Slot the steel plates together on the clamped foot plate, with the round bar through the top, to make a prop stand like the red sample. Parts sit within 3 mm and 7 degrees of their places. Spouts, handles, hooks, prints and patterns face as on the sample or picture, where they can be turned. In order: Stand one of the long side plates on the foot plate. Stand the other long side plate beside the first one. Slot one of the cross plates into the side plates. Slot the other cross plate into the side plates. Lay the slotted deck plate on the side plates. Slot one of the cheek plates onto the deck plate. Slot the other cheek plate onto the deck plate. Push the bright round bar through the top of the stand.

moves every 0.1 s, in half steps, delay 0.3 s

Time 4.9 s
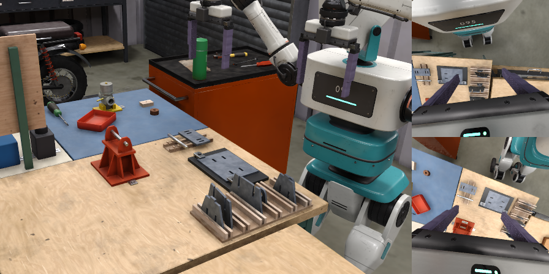C525 R506601597500600500572500430128e534558661 L582601547500600500572500430128e649550517

hold
B501500495
B502500482
B504500466
R498500504 B507500452
L499500502 B508499441
L497500501 B509499436
B509500436
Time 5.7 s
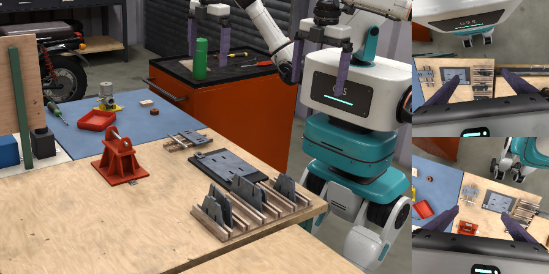C525 R505601605500600500566500425128e537558666 L577601550500600500566500425128e644550516

R502500501 B508500440
B506500449
R500500500 B505500463
B503500480
hold
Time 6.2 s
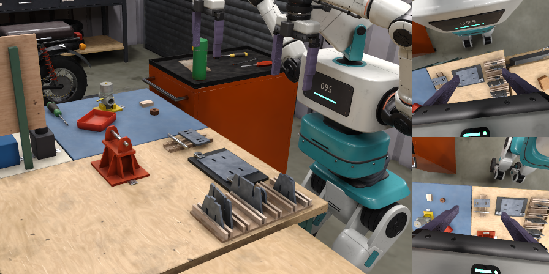C525 R505601632500600500547500412128e550559684 L562601562500600500547500412128e619550513

R500500496 L502500496
hold
hold
hold
hold
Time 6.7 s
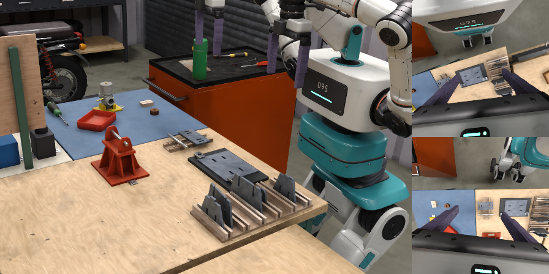C525 R505601638500600500542500409128e555558689 L559601565500600500542500409128e611550513

hold
L496510491500490500494
L489522481500478500485
L484532474500470500500
L482538469500466500476
L480538468500464500500e506504488
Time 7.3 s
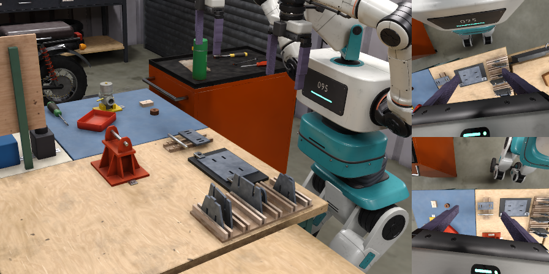C525 R505601638500600500542500409128e555558688 L558603563500600500547500412128e612550512

L480538468500464500490e505502489
L482538469500464500500e504504488
L481538466500464500491e503504490
L481538466500464500500
L482538469499464502491
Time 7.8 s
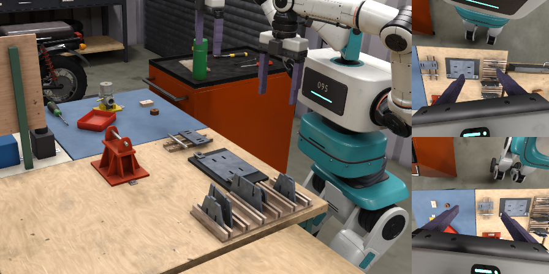C525 R505601638500600500542500409128e555558688 L553613555500600500574500432095e612551509

L482540469500464500500
L480538468500464500491
L480538468500464500500
L482538469499464502491e489516481
L483538467499464502500
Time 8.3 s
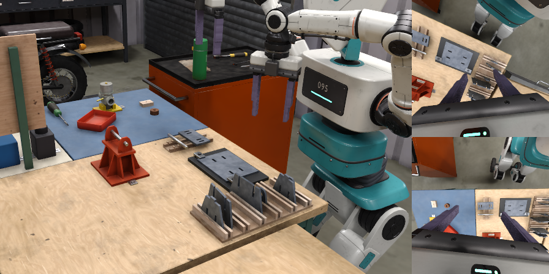C525 R505601638500600500542500409128e555558688 L548624546500600501593500462069e612553506

L480538468500464500491
L480538468500464500500
L480538468500464500491e485522481
L480538468500464500500e484524478
L481538466500464500491e487522482
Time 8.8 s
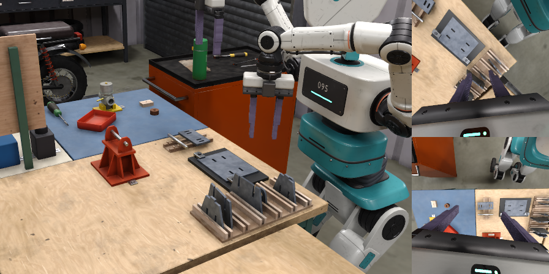C525 R505601638500600500542500409128e555558688 L543635537500600500600500497050e609556502

L483538467499464502500e487522482
L482538469499464502491e485528477
L480538468500464500500e482530478
L480538468500464500495e484534478
L485532472500468500500e488528483
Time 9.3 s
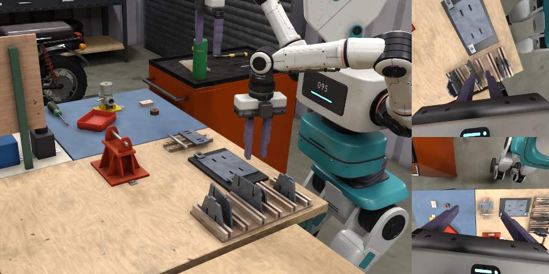C525 R505601638500600500542500409128e555558688 L538646527500600500595500531024e605562497

L488524478499476502500e491522487
L492514489499488502500e496512491
Le497504496
hold
hold
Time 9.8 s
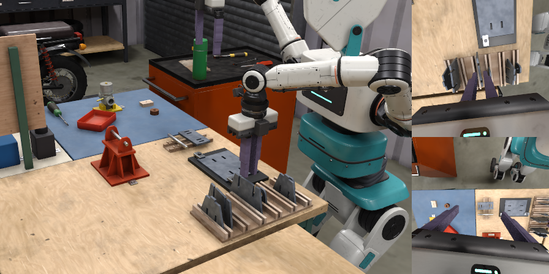C525 R505601638500600500542500409128e555558688 L534654520500600500582500557019e602570491

hold
L501512498498498499500
L502526496498496499500
L501540498
L502544501e490524488
L500538500e491528487
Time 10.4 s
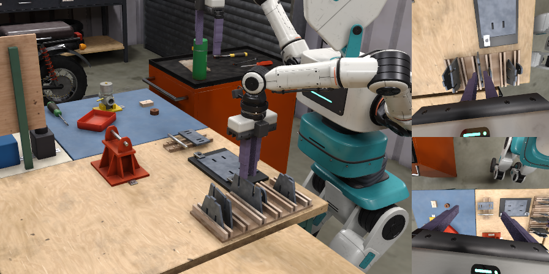C525 R505601638500600500542500409128e555558688 L534656520500600500582500558019e601571491

L500526500e493522487
hold
L500502500
hold
L500500500500500500482
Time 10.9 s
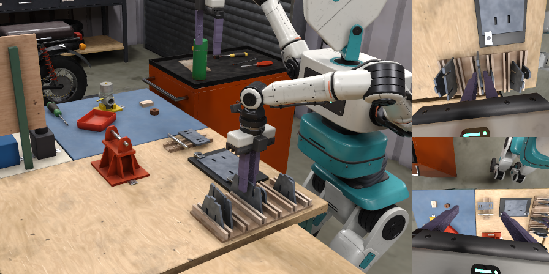C525 R505601638500600500542500409128e555558688 L534666520500600500581500559019e598577488

hold
hold
hold
hold
hold
hold
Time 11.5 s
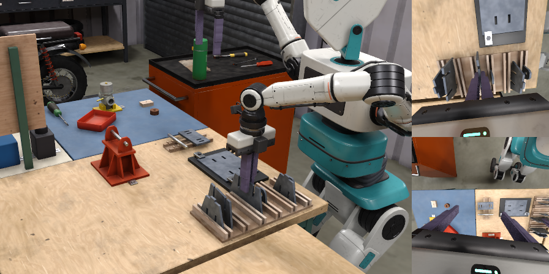C525 R505601638500600500542500409128e555558689 L534666520500600500581500559006e598577488

hold
L500486500
L500466500
L498436504
L498416513
L495436545500502500500
L490468578
L488494595e462484553
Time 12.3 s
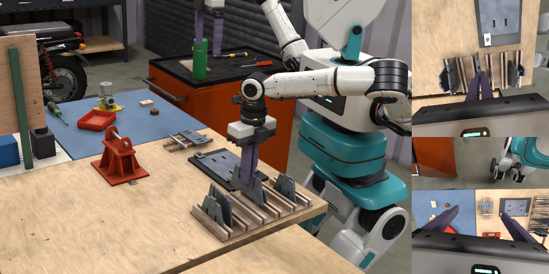C525 R505601638500600500542500409128e555558689 L534657520500600500581500559006e600575489

L489504597500502500500e460488556
L490510596e460494556
L492514597e460498556
L490514596e461502559
L490514596e462506562
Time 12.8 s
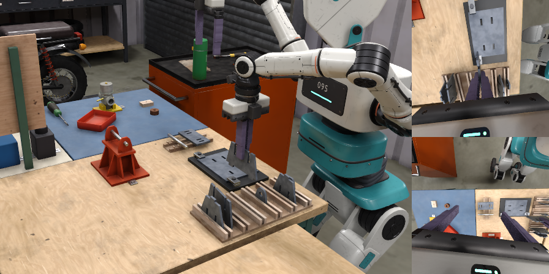C525 R505601638500600500542500409128e555558688 L531652543501600499582500557006e593570500

L491516594502502501500e466508563
L490518582e470510559
L494520553e478510538
L497522523
L500514504
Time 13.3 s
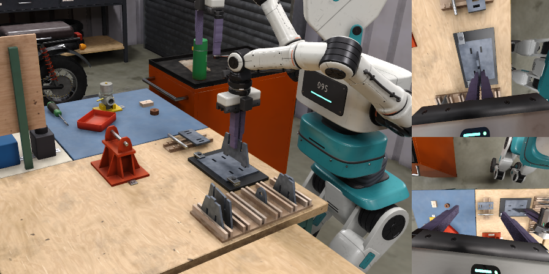C525 R505601638500600500542500409128e555558688 L528657569501600499583500556006e582571518

hold
hold
hold
hold
L500500500
L499506497
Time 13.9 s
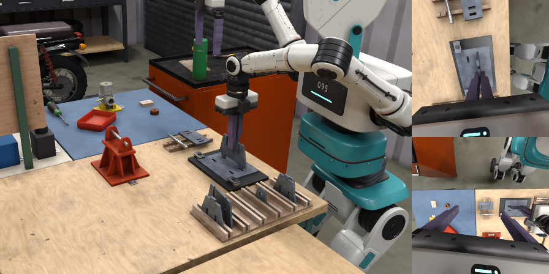C525 R505601638500600500542500409128e555558688 L528661574500600500583500556006e578573523

L501510498
L500508500
L500508500
L500508500
hold
hold
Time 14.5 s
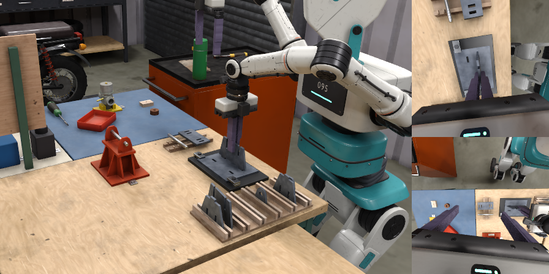C525 R505601638500600500542500409128e555558688 L528664574500600500583500556006e578574523

L500502500500500500512
hold
hold
hold
hold
hold
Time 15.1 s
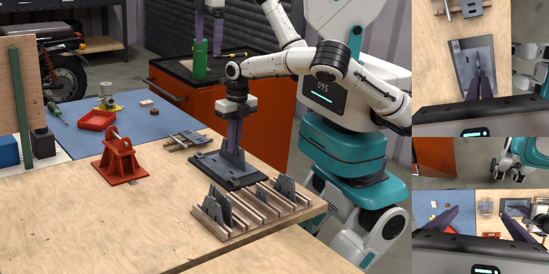C525 R505601638500600500542500409128e555558688 L528665574500600500583500556007e577575523

hold
hold
hold
L500484500
L501466498
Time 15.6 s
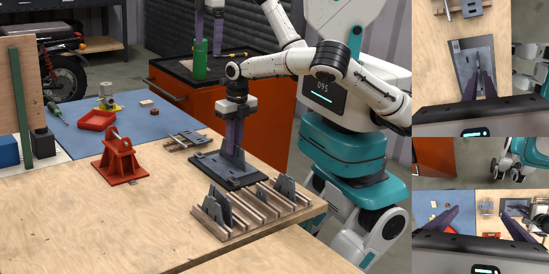C525 R505601638500600500542500409128e555558688 L528665574500600500583500556018e577575523

L499444493500502500500
L496432480500504500500
L489450450500506500500
L485480419500506500500e519498454
L483498404e519504449
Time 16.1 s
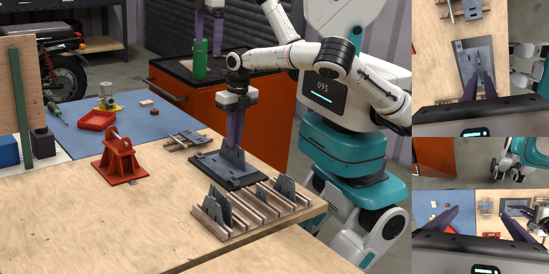C525 R505601638500600500542500409128e555558688 L527656572500600500583500555018e579572522

L482502402500504500500
L482506403
L482508403498504499500
L482506403498504499500
L483506404500504500500
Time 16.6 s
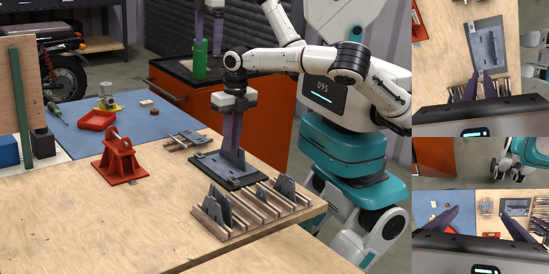C525 R505601638500600500542500409128e555558688 L523651549500600500586500552018e585572509

L483508404500504500500
L483508404498504499500e511516474
L482506406497504501500
L483504413499504502500
L488504436500504500500
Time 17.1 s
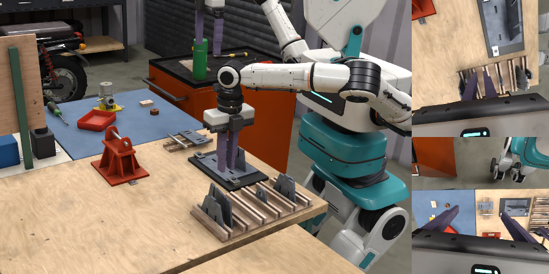C525 R505601638500600500542500409128e555558688 L519654522501600501588499548018e588578497

L491504460
L496502480
hold
hold
hold
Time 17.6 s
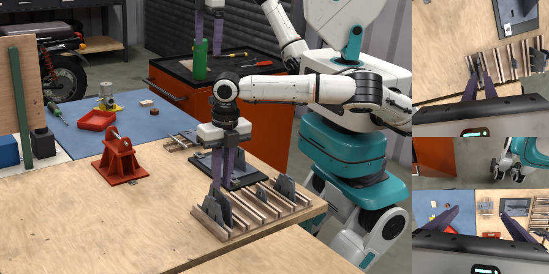C525 R505601638500600500542500409128e555558688 L515655504500600501589499545018e589583493

hold
L499512502
L499526502
L500540500
L500546500
L500538500
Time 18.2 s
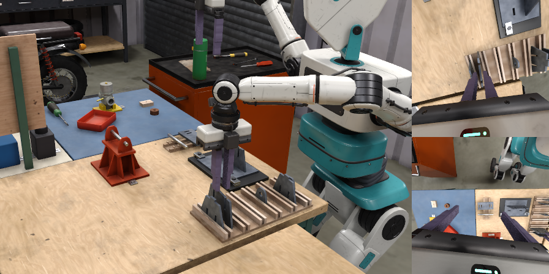C525 R505601638500600500542500409128e555558688 L515656504500600500589500545018e589583493

L500524500
L500512500
hold
hold
L500500500499500502482
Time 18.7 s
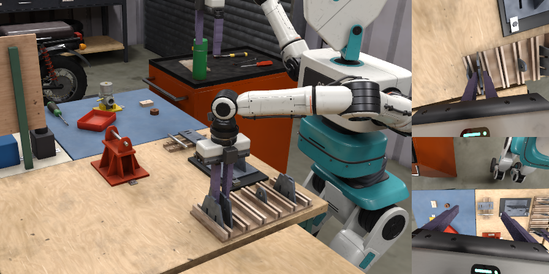C525 R505601638500600500542500409128e555558688 L515666504500600500589500546018e588587491

hold
hold
hold
hold
hold
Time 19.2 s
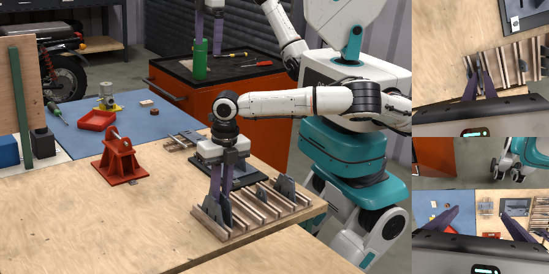C525 R505601638500600500542500409128e555558688 L515666504500600500589501546016e588587491

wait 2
L500482500
L500462504
L500440522500498500500e502468519
L503434547500494500500
L504452576500494500500
L507478598500496500500
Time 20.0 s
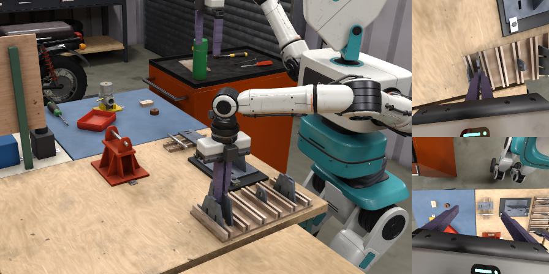C525 R505601638500600500542500409128e555558688 L515663504500600500589500546006e589586491

L509494607500496500500
L509496607500496500500
L509498607500494500500e480482548
L507498606502494501500e478484552
L509500607e477488554
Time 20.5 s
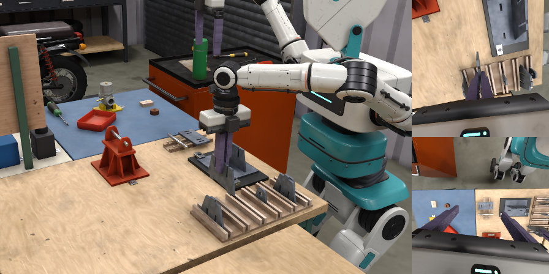C525 R505601638500600500542500409128e555558688 L517653526500600499587500550006e587578500

L509504606500496500500e477492558
L509510603500494500500e477498560
L507516593502494501500e478502556
L503526555
L501530516
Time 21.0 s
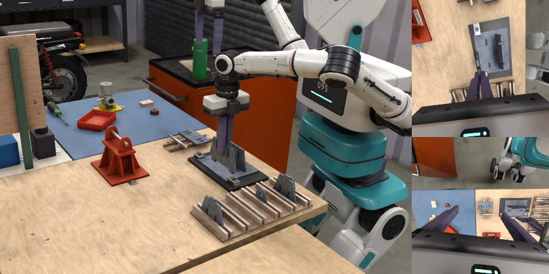C525 R505601638500600500542500409128e555558688 L519654556500600499584500554006e580575515

L500520500
L501504498
hold
hold
hold
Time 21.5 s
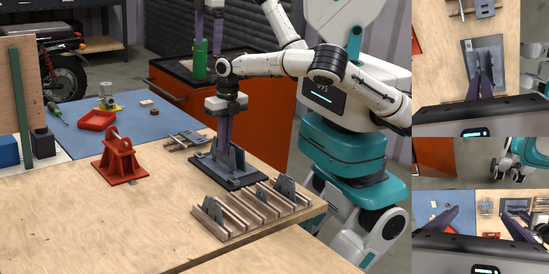C525 R505601638500600500542500409128e555558688 L520661569500600500583500556006e576577522

L501502498
L501506498
L501508498
L500508500
L500508500
L500506500
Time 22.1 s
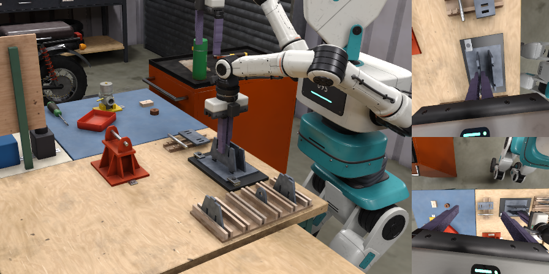C525 R505601638500600500542500409128e555558688 L520662568500600500583500556006e576577522

L500502500
hold
hold
L500502500500500500512
hold
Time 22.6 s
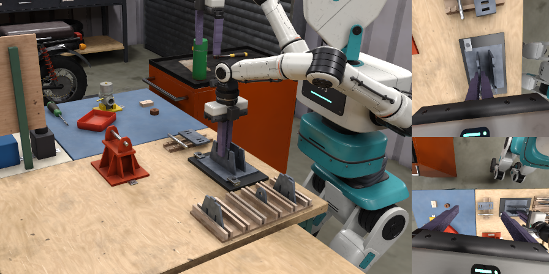C525 R505601638500600500542500409128e555558688 L520665568500600500583500556006e575578522

hold
hold
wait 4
L500484500
L500466500
L504444496500502500500
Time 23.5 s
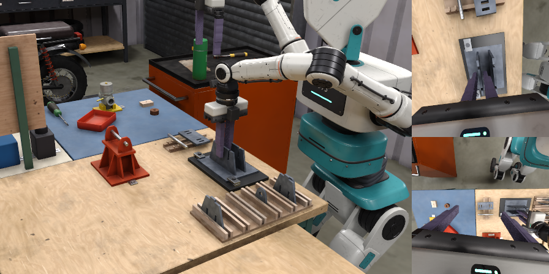C525 R505601638500600500542500409128e555558688 L520665568500600500583500556018e575578522

L513432488500504500500
L537450467500504500500
L560480443498504499500e550466440
L569496434500504500500e557470432
L572504433501504498500
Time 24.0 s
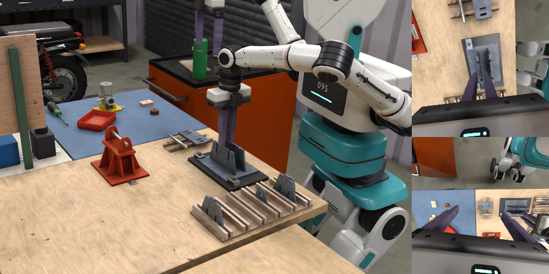C525 R505601638500600500542500409128e555558688 L522652566500600500584500554018e579574520

L572506433499504497500
L569508434499504497500
L569508434498504499500
L570508432498504499500e570500441
L568506436501504498500e572504447
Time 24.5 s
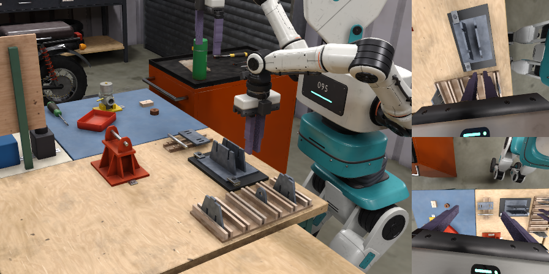C525 R505601638500600500542500409128e555558688 L541652548499600500586501551018e594567501

L563506442499504497500
L547506456499504497500
L530504472
L513502487
L503500495
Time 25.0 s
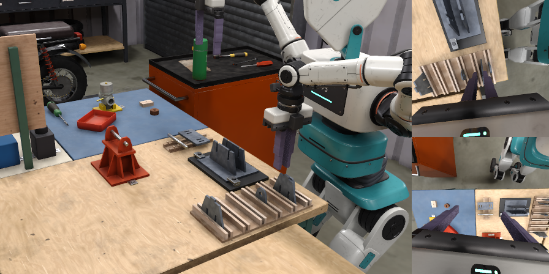C525 R505601638500600500542500409128e555558688 L559654531499600500588501548018e614569485

hold
hold
hold
L500512500
L500526500
L500540500500502500500
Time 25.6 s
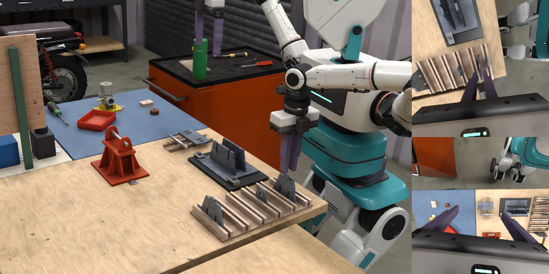C525 R505601638500600500542500409128e555558688 L562655529500600500588500547018e618570482

L500546500
L500538500e488506501
L500524500
L500510500
hold
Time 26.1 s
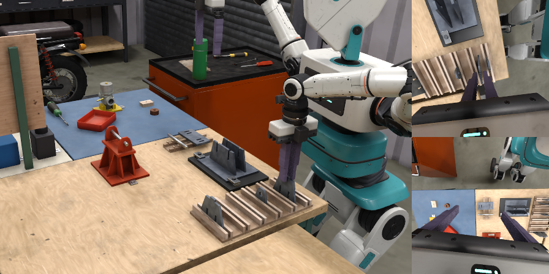C525 R505601638500600500542500409128e555558688 L562663529500600500589500546018e615573481

hold
L500500500500500500482
hold
hold
hold
hold
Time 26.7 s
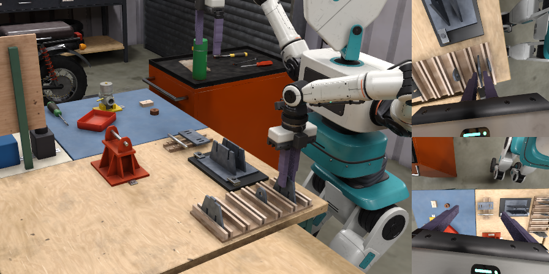C525 R505601638500600500542500409128e555558688 L562666528500600500589500546018e615573481

hold
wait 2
L500484500
L500466500
L497454501499512502500
L497448501500524500500
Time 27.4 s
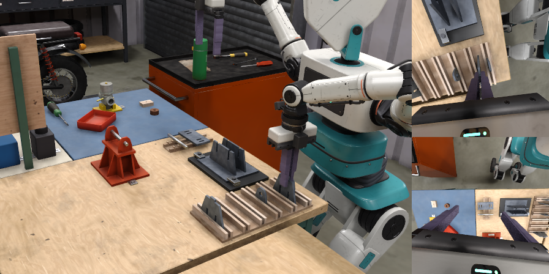C525 R505601638500600500542500409128e555558688 L562666528501600500589500546006e615573481

L493458505500530500500
L487472516500534500500
L478478527500536500500
L469478538500536500500e462490526
L460476547500536500500e452486537
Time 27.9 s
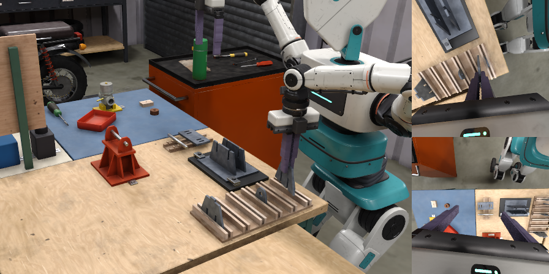C525 R505601638500600500542500409128e555558688 L561655529500600500596500529006e617572481

L451474556500536500500e445490542
L449476557502534501500e444496544
L450478555501534503500e450498542
L456480552501534503500e452502541
L460482549500534500500e457504541
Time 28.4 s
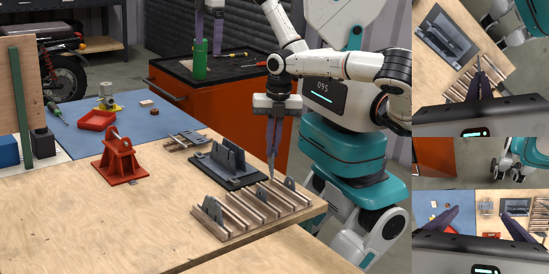C525 R505601638500600500542500409128e555558688 L550648542501600500600499494006e605569489

L460484547500536500500e459506542
L459482546502536501500e461508541
L458482548499534502500e461508545
L456480552499534502500e460508552
L451480558500534500500e459512560
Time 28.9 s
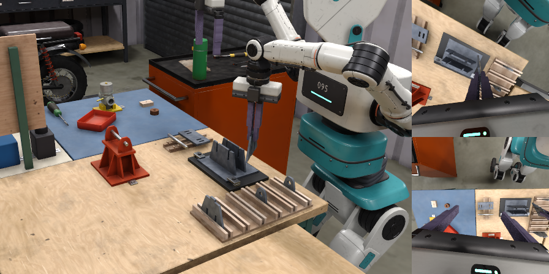C525 R505601638500600500542500409128e555558688 L538644556500600500592499461006e592570501

L448482559502534501500e460514567
L453488553502536501500
L460492543501536503500
L473498531499532502500
L482506522499528502500
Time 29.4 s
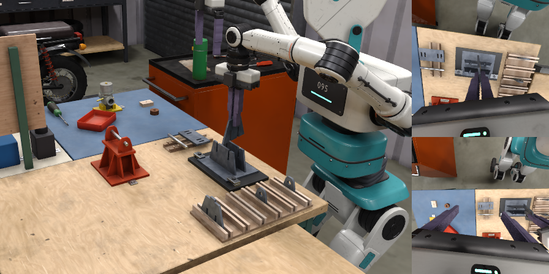C525 R505601638500600500542500409128e555558688 L525639571501600500574500433006e580574517

L490518511500518500500
L496526503
L501518498
hold
hold
